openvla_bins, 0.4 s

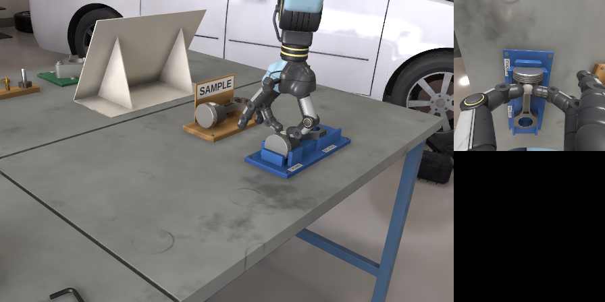R 132 -44 1092, -7 89 44, -75 -34 57, 13, tips 0 -22 158, 30 100 175, 0 15 160, -30 94 176. Camera 490, 5 -91 -42

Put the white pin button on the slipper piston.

128 128 128 128 128 128 27 128 123 130 128 129 128 128 133 130 128 128 128
